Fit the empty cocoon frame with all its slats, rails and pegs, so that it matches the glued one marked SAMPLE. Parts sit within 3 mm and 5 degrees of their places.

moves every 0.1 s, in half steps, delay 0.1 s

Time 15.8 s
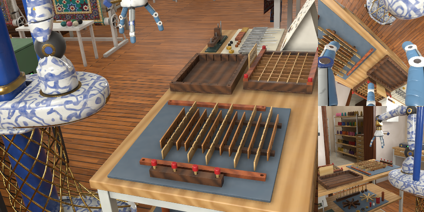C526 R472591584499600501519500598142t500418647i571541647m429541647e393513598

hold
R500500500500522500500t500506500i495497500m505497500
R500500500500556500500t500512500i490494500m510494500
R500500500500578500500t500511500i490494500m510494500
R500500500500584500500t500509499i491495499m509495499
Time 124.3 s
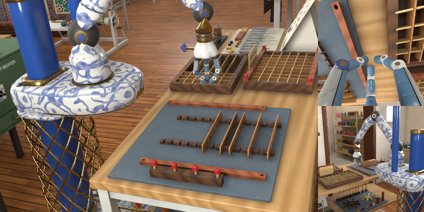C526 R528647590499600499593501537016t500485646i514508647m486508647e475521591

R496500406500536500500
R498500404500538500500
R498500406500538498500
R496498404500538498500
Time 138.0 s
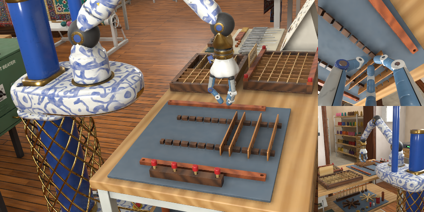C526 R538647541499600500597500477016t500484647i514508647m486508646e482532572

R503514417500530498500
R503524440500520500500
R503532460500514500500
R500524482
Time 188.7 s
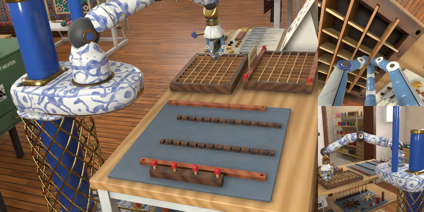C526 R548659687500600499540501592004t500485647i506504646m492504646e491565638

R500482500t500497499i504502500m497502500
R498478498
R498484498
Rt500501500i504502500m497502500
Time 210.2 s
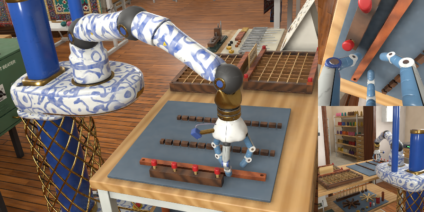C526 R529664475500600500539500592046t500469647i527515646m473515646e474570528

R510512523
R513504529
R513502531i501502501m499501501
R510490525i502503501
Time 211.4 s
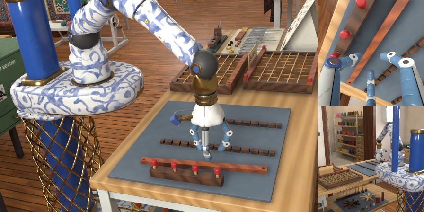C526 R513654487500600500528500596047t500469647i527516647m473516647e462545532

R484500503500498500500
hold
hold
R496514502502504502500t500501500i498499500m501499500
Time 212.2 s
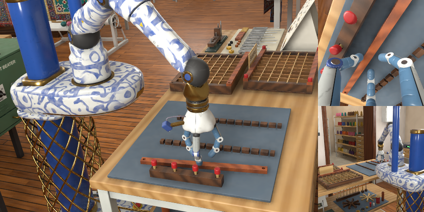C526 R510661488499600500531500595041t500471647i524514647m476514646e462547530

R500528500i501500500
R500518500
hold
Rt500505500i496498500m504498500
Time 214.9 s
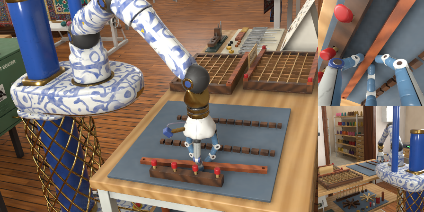C526 R510664488501600500531500595022t500473647i516509646m490507647e463549529

hold
Rm505496499
R496508500t500502499
Rt500508497i493496497m509494495
Rt500515494i486492492m515490489
Rt500519492i481489489m520487485
Ri487492492m516487487
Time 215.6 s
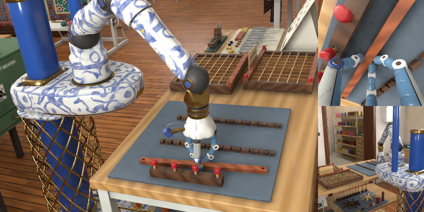C526 R510664488500600500531500595014t500475646i511507644m496506646e463549529

Ri490492493m514486488
Ri489492493m513486489
hold
hold
R498480502
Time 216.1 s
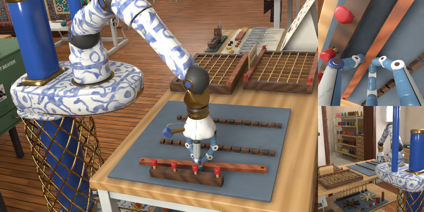C526 R510664488500600500531500595012t500475646i509506643m497506645e463549530

R498456502
R498428504500502500500
R499416512500504500500e489450531
R501424540502512500500
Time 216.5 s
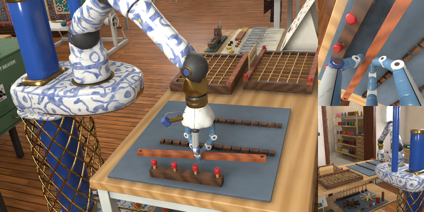C526 R510654489500600500532500595012t500475646i509506643m497506645e461544532

R502444572502518500500
R503466598500524500500m512485489
R504484612502530500500
R504494616502532502500
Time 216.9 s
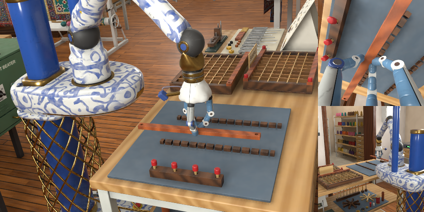C526 R510644504500600500545500589012t500475646i509506643m497506645e460531543

R504498616502532502500
R502500620502532500500
R502502620502532500500
R504500620502530500500m511484490
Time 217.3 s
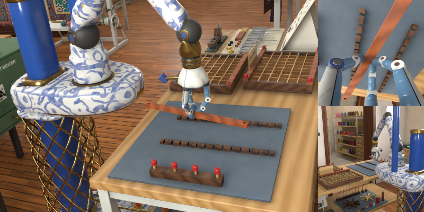C526 R511643529500600500565500576012t500475646i509506643m497506645e461522556

R504500618502530500500
R502500618502532500500
R502500618502532500500
R504500618502530500500
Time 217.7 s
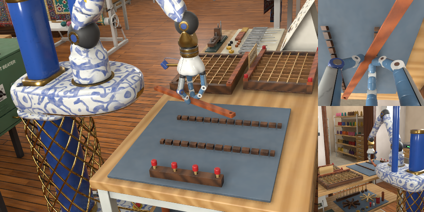C526 R512643554500600500581500559011t500475646i509506643m497505645e462517569

R504500616502530500500
R504500618502532500500
R504500618502532500500
R504500618502530500500
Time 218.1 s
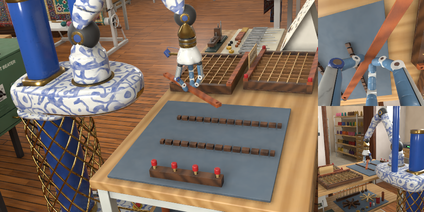C526 R513643582500600500593500537011t500475646i509506643m497505645e463514585

R504500616502530500500m510483489
R504498616502532500500
R502498618502532500500
R502500618502532500500
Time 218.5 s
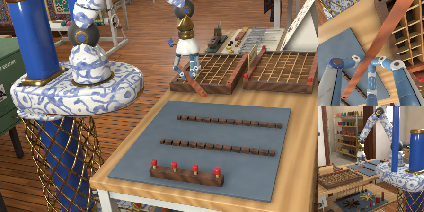C526 R513643603500600500598500518011t500475646i508505643m497505645e464514594

R502500618502532500500
R504498618502530500500
R504498616502530500500e502514564
R504498618504532498500
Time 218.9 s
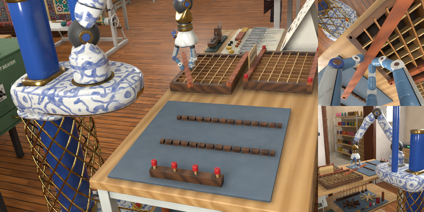C526 R514643628500600500600500495011t500475646i508505643m497505645e465516607

R502500616502532498500
R502504614502532500500
R502512612502530500500
R502522594502524500500t501518492m509483489
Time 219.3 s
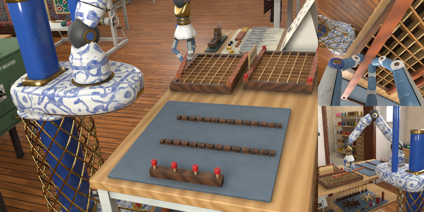C526 R515644655500600500595500469011t500475646i508505643m497505645e466523624

R502532572502518500500
R502544544502512498500
R500548522502506498500
R501532508
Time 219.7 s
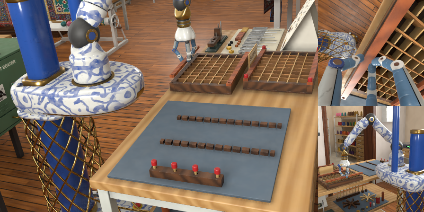C526 R515652666500600500592500460011t500475646i508505643m497505645e468528632

hold
hold
Rt501518492m509482490
R500500498
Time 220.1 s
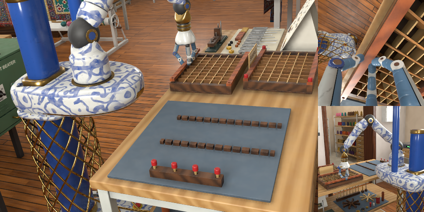C526 R515655666501600500592500460011t500475646i508505643m497505645e470531633

R499502494500500504500
R499506492501500510500t500517493m516488487
R499510492501500510500
R501510492501502506500
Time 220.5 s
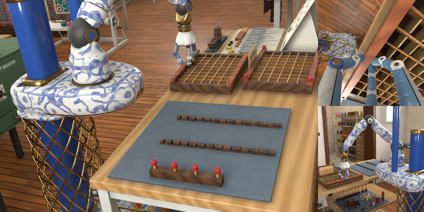C526 R515656665496600501592504460011t500475646i508506643m497505645e472531633

R500508496
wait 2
Rt500513495i492495495m511490491
Rt500504498i497498498m504496497
Rt500499500i501500500m499500500
Rt500499500i501500500m499500500
Rt500498500i501501500m498501500
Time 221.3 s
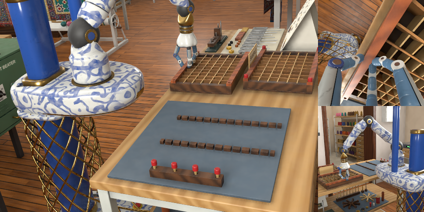C526 R515657665495600501591505459014t500473646i510507643m496507645e473533632

Rt500498500i502501500m498501500
Rt500495500i507504501m493503500
Rt500494500i510505502m484506500
Rt500497500i510505503m483507501
Rt500501500i507504502m487505501
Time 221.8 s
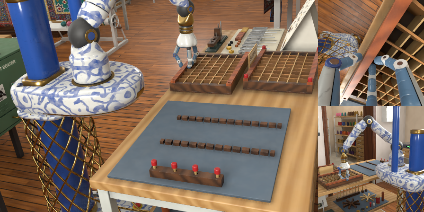C526 R515657665495600501591505459030t500467646i517511644m487510645e473533632

Rt500503500i505502502m490503502
Rt500504500i506502502m491502502
Rt500504500i506503502m495501501
Ri507503502m500500501
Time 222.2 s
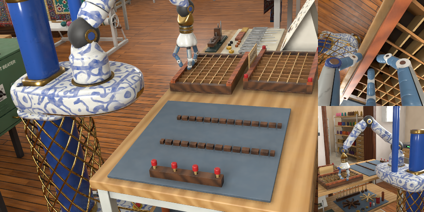C526 R515657665495600501591505459038t500470646i520512645m475514646e473533632

Rt500501500i508504502m502500500
R500496500
R499474494i509504503
R500448480t500503500i501500501m503498499
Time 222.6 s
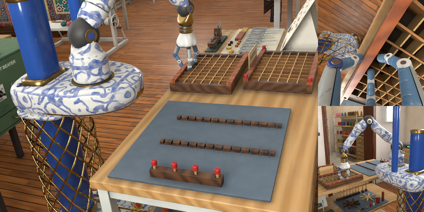C526 R514656664495600501591505459041t500472646i525514647m475514647e472531631

R500438454t500505500i495498500m505497500
R500448428i493497499
R502466407t500503500i494497499
R501480394t500504499i494496498m505497498
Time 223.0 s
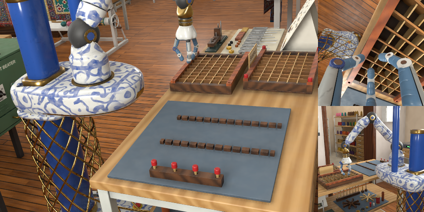C526 R515646656495600501591505459033t500477646i523513647m479512647e469524624

R500492390t500501500i498499500m501499500
R500498388498500500500i499499500
R500500386
R498500386
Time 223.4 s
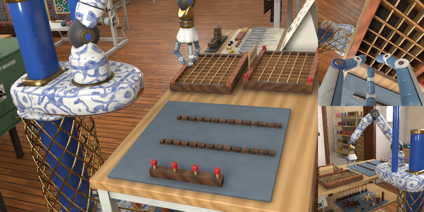C526 R515643633495600501591505460027t500479646i519511646m481511646e467519613

R496500388498500498500
R494500388
R492500388
R490500388
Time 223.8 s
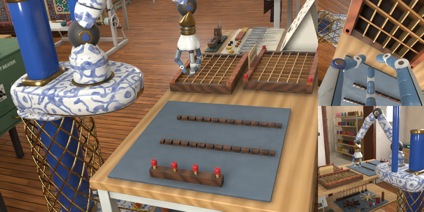C526 R514643610497600501591503460027t500478646i519511646m481511647e466516602

R488500387
R484500389
R482500389
R478500389498500498500
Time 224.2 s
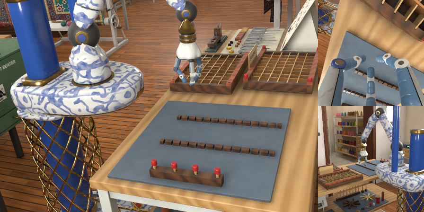C526 R512643586497600501591504460027t500478646i519511646m481511647e465515592

R476500390
R472498390
R473498392
R471500392
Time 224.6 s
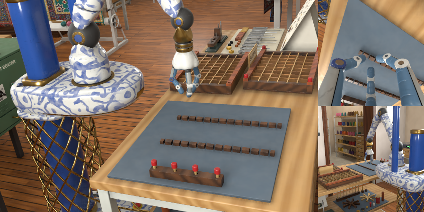C526 R506643560498600501591502460027t500478646i519511646m481511647e462515579

R467500392
R465500395498500498500
R463500395
R461498395
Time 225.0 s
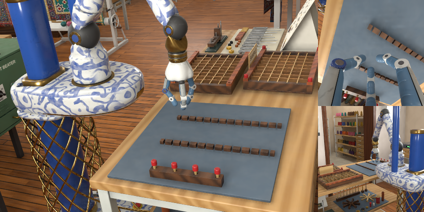C526 R499643538499600501592502460027t500478646i519511646m481511647e460516569

R459498395
R457500395
R457500395
R457500397
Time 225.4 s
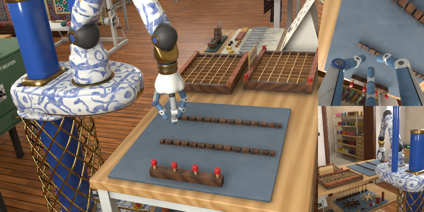C526 R492643518499600501592501460027t500478646i519511646m481511647e459519561

R457500397498500498500
R455502398
R458506405
R465512417
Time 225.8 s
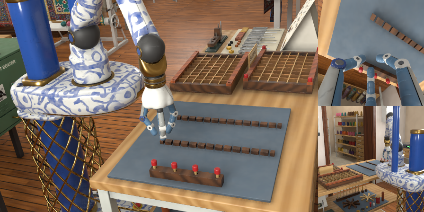C526 R481644494500600501592501460027t500478646i519511646m481511647e455525546

R475522440
R483530461
R492522481
hold
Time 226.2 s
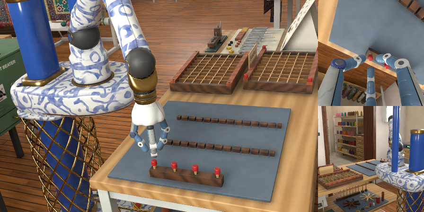C526 R476648482500600501592501460027t500478646i519511646m481511647e454531539

hold
hold
R502512500
R502526500
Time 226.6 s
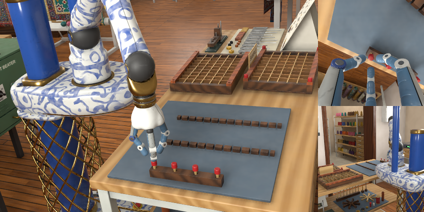C526 R476649482500600500592500460027t500478646i519511646m481511647e454531539

R502530500
R502526500
R500516500
hold
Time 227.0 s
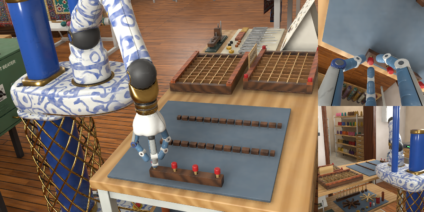C526 R477654482500600500592500460027t500478646i519511646m481511647e456534537

hold
Rt500502500i498499500m503499500
Rt500504500i496498500m505498500
Rt500505500m505497500
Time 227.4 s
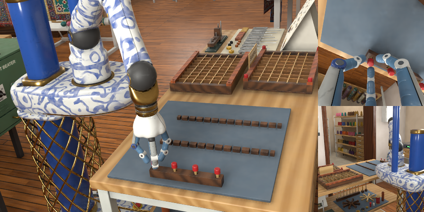C526 R477655482500600500592500460025t500479646i518510646m482510647e456534537

Rt500505500i496498500m505497500
Rt500505500i496498500m505497500
Rt500505500i496498500m505497500
Rt500505500i496498500m505497499
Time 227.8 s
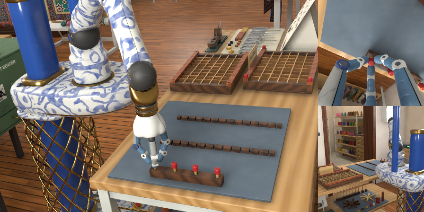C526 R477655482500600500592500460013t500486647i514508647m488507647e456534537

Rt500502499i496498498m505497497
Rt500508495i489493493m512493492
Rt500514492i482489488m519489487
Rt500515491i481489487m520489486
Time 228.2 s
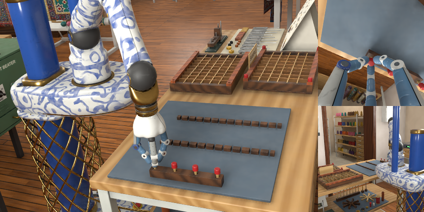C526 R477655482500600500592500460010t500487646i512507646m489506646e456534537

Rm519489487
hold
hold
R500478500
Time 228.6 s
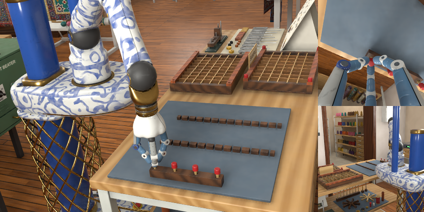C526 R477655482500600500592500460009t500488646i512507646m490505646e456534537

R502454502
R505434512
R508428523
R518436549
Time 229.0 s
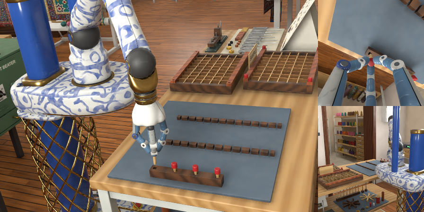C526 R477645484500600500592500460009t500488646i512507646m490505646e454530540

R528452574500500500500
R536472593
R541488601
R541496603m519490487
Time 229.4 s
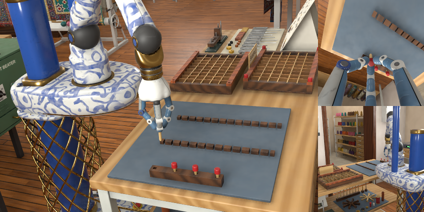C526 R484636499500600499592499460009t500488646i512507646m490505646e453520553

R543500603
R541500605
R541500605
R541500605
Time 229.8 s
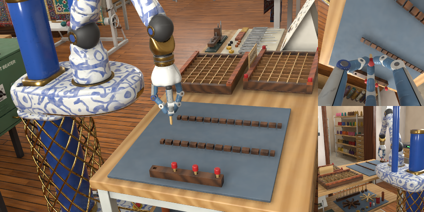C526 R493636524500600499592500460009t500488646i512507646m490505646e455514567

R541500605
R539500605502500498500
R535500605
R531500608
